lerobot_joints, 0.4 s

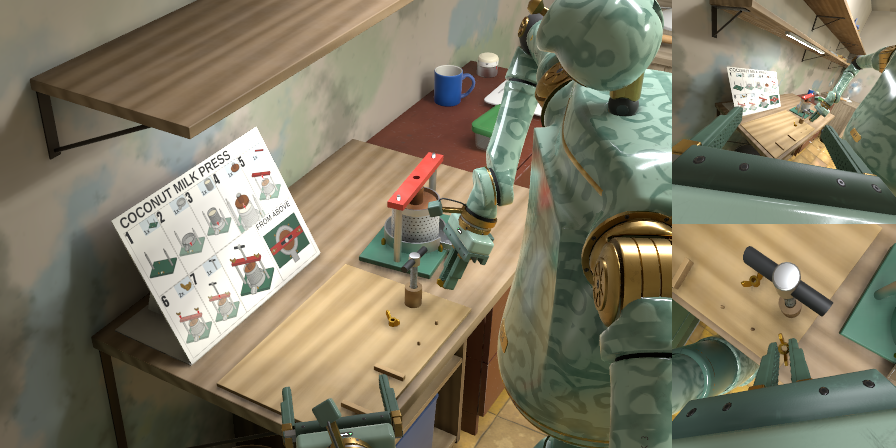R joints 56 91 -125 123 4 -29 -97, 198 -398 66, 36 13 -92, 31 -95 -1, 15. L joints 3 51 -3 107 -69 79 -98, 379 225 343, 16 -98 -7, -99 -16 5, 110. Torso joints 505. Base. Camera 322 1128 1175, 5 -84 -54, -100 -5 -2
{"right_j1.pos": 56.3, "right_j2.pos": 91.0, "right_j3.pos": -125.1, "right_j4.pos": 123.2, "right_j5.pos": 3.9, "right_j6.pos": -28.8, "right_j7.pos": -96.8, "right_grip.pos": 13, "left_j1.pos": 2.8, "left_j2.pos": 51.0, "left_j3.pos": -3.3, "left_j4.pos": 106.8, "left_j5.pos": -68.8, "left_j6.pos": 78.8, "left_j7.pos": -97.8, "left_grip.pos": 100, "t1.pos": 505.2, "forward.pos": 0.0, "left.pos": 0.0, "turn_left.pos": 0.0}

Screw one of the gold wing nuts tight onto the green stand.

{"right_j1.pos": 55.6, "right_j2.pos": 101.3, "right_j3.pos": -117.4, "right_j4.pos": 124.5, "right_j5.pos": 19.2, "right_j6.pos": -28.9, "right_j7.pos": -98.8, "right_grip.pos": 0, "left_j1.pos": 2.8, "left_j2.pos": 51.0, "left_j3.pos": -3.4, "left_j4.pos": 106.8, "left_j5.pos": -68.9, "left_j6.pos": 78.8, "left_j7.pos": -97.7, "left_grip.pos": 100, "t1.pos": 505.2, "forward.pos": 0.0, "left.pos": 0.1, "turn_left.pos": 0.0}
